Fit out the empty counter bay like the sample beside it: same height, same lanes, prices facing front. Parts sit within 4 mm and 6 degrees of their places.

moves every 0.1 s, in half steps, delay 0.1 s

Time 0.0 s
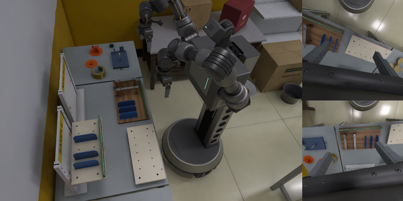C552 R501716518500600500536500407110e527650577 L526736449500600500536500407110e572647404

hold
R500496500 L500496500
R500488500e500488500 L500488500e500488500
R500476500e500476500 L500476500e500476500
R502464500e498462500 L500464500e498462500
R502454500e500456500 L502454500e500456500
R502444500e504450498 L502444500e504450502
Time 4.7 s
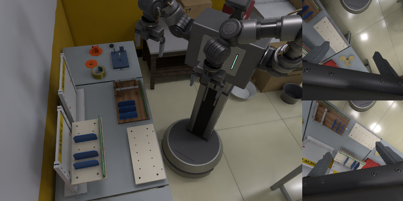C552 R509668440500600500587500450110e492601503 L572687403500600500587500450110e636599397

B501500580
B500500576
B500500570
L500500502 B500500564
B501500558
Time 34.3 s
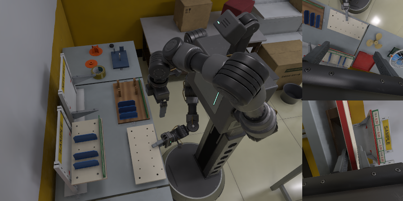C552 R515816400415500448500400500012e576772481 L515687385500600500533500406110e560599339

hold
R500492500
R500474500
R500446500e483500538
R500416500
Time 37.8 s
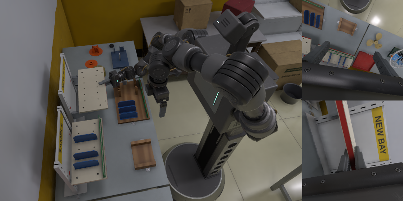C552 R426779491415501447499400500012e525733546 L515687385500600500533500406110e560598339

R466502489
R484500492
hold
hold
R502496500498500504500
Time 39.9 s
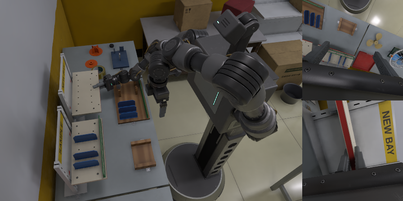C552 R418784489415499448501400500012e521740537 L515687385500600500533500406110e560599339

hold
hold
hold
hold
hold
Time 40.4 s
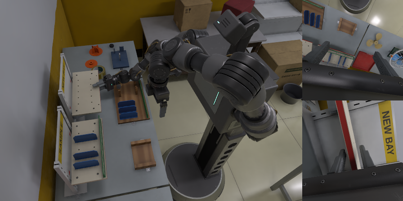C552 R418784489415499448501400500036e521740537 L515687385500600500533500406110e560599339

hold
R518500512
R543500527
R569502538504498500500
R583502540508496500500e537466557
R577502528518494498500
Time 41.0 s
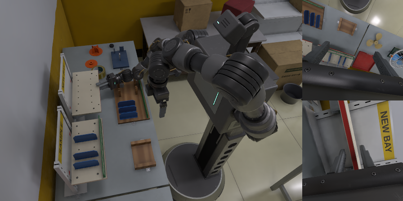C552 R425785493415499448501400499036e526738542 L515687385500600500533500406110e560599339

R564504510528490495484
R548506493536488495500
R540508485540486495500
R536506483540486493500
R534506483540486493500
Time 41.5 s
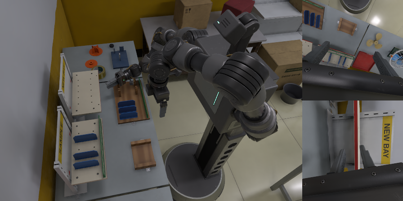C552 R440786495420517443499404473029e528723555 L515687385500600500533500406110e560599339

R534506483538486493500
R534508483538486493500
R532506485540486493500
R532506485540486493500
R534506485540486493500
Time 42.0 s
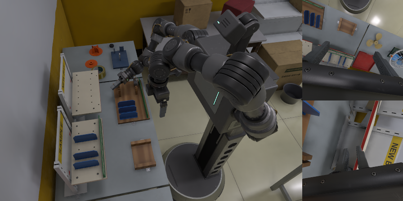C552 R448788491428540444498417444020e527711560 L515687385500600500533500406110e560599339

R534504485538486493500
R534504485538486493500
R534504487540486495500
R534506487540486493500
R534506489540486493500
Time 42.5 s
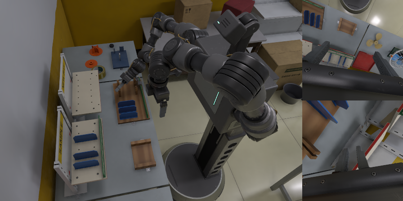C552 R455789488435558451502437422020e525705562 L515687385500600500533500406110e560599339

R532506489538486493500
R534506487538486493500
R532510487538486493500
R534514489540486493500
R532524489540486493500
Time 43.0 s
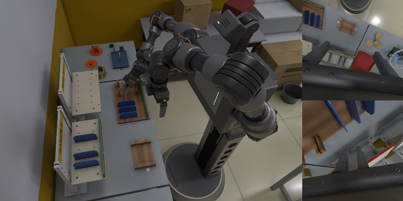C552 R464791485444577468510467406020e522705560 L515687385500600500533500406110e560599339

R532536489540488495500e471534471
R532548489538488495500
R530554491536488493500
R522542493526492495500
hold
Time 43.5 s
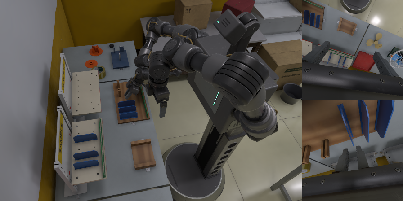C552 R471801483451586487519497402020e516714552 L515687385500600500533500406110e560599339

hold
hold
hold
R494520498
R488542498
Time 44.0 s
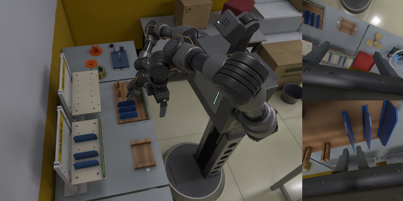C552 R472802483451586490520500402020e516715552 L515687385500600500533500406110e560599339

R484562496
R480562498
R484552496500498500500
R490536498
R496518498
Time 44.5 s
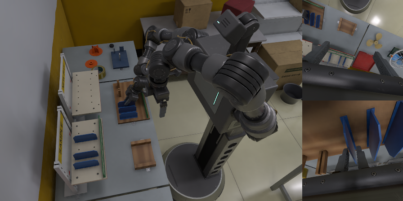C552 R468814482451587490520500402020e516722548 L515687385500600500533500406110e560599339

hold
R500500500
hold
R500500500500500500480
hold
hold
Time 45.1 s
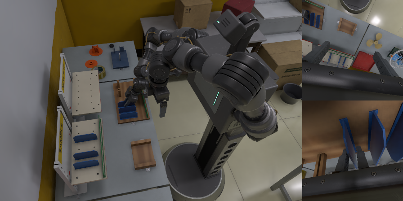C552 R468817482451587489521500402018e516724547 L515687385500600500533500406110e560599339

hold
hold
hold
R500488500
R500470500
R496446502
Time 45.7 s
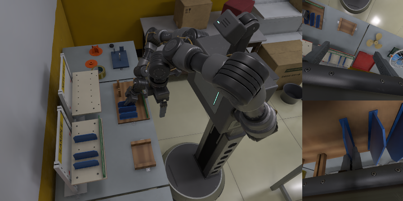C552 R468816482451587489521500402002e516724547 L515687385500600500533500406110e560599339

R492422506
R474410519e483438522
R455410535
R437414548
R431416552
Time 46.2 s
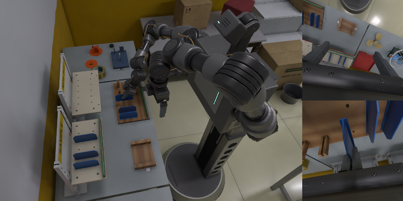C552 R462797487451586489521500402002e513709553 L515687385500600500533500406110e560598339

R429416552
R431416550
R427418548500502502500
R419424540
R407442524
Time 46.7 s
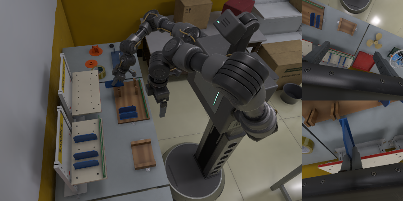C552 R445777499451586489520500402002e512698556 L515687385500600500533500406110e560598339

R394468503
R386490485
R381500477
R383502475e430520424
R387500475e432512420
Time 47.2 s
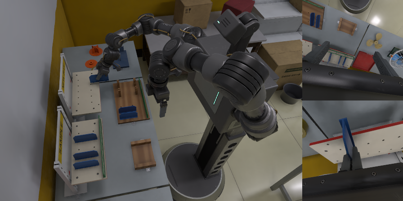C552 R422772499451586489520499402002e502702547 L515687385500600500533500406110e560598339

R403502478
R428506484
R454508489
R478506495
hold
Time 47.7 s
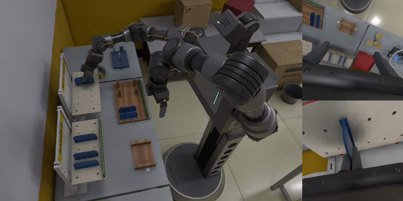C552 R401773494450586490520500402002e489704530 L515687385500600500533500406110e560598339

hold
hold
hold
R500502500
R500504500
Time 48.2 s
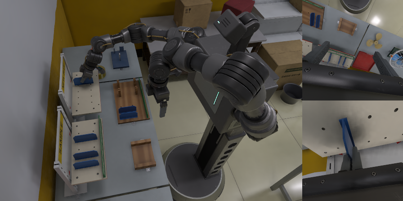C552 R400773494450586490520500402002e489704530 L515687385500600500533500406110e560598339

R500508500
R500510498
R500512500
R500512500
R502512500
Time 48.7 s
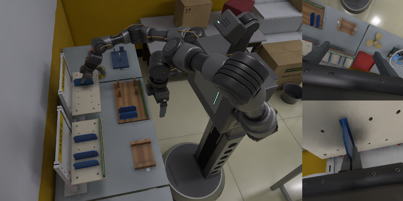C552 R400776494450586490520500402002e489705529 L515687385500600500533500406110e560598339

R502510498
R502506500
R500502500
hold
hold
R500502500500500500518
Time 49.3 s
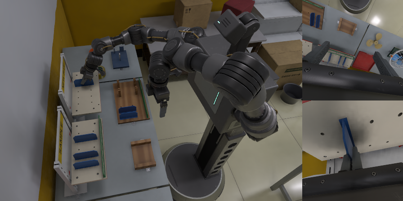C552 R400777494450586490520500402002e489706529 L515687385500600500533500406110e560598339

hold
hold
hold
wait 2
R502500500
R524496503
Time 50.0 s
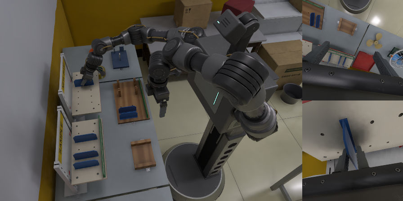C552 R400777494450586490520500402020e489706529 L515687385500600500533500406110e560598339

R552490511
R580486518
R599484522
R608486519
R610488515e560470573
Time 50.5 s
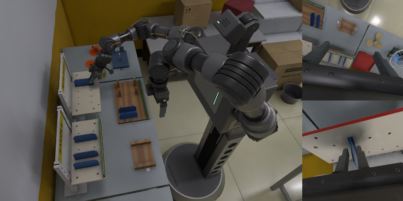C552 R419775498450586490520500402020e500704544 L515687385500600500533500406110e560598339

R610500497e549474557
R609514477
R605528455
R599534444
R593538438
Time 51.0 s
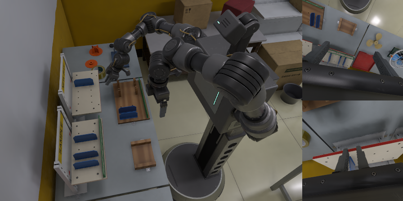C552 R442777493450586490520500402020e508701552 L515687385500600500533500406110e560599339

R593540438500500498500
R595542438
R593542438
R585556444500498498500
R573570450
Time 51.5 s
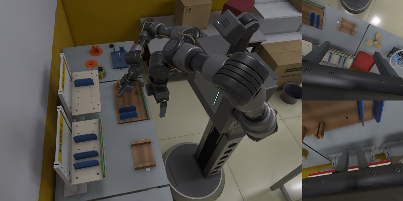C552 R464787478450586490520500402020e508710548 L515687385500600500533500406110e560599339

R557578463e518556480
R541572473e522548483
R524548485e516528492
R512522494500500500500
R502502498
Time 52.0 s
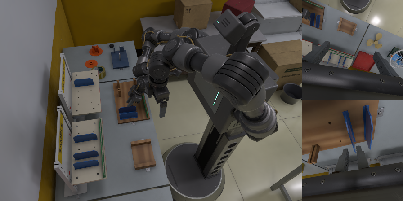C552 R475802471451587490520500402020e511723544 L515687385500600500533500406110e560598339

hold
hold
R494520498
R486542496
R482560496
R480562494
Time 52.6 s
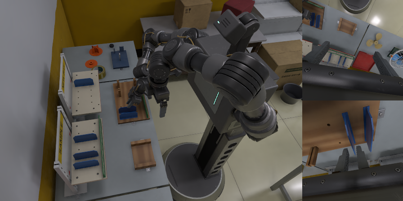C552 R474806471451587490520500402020e512724543 L515687385500600500533500406110e560599339

R484550496
R490536496
R496518500
hold
hold
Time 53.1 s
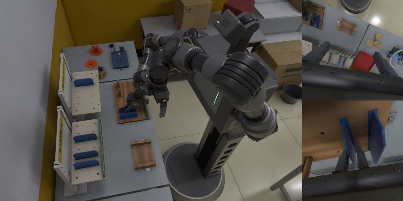C552 R470817470451587490520500402020e513730540 L515687385500600500533500406110e560599339

hold
R500500500500500500480
hold
hold
hold
hold
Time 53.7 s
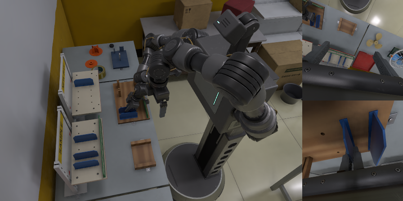C552 R470817470451587490520500402003e513730540 L515687385500600500533500406110e560599339

hold
R500488498
R500468498
R494440500
R486416504e474456515
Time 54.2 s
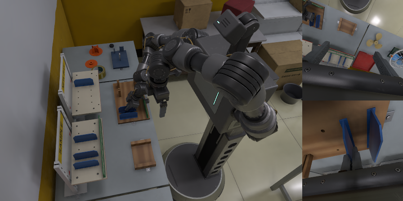C552 R471813470451587490520500402002e513729540 L515687385500600500533500406110e560599339

R466398511
R446396517
R431398524500502500500
R425400526
R421402524
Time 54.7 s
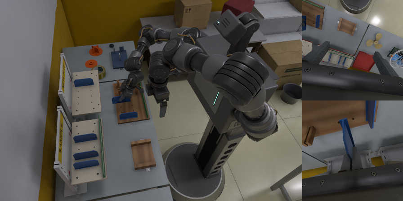C552 R458788474451586489520499402002e505715543 L515687385500600500533500406110e560599339

R418404520
R408422510
R394450499500500502500
R382478485e457492453
R375492477
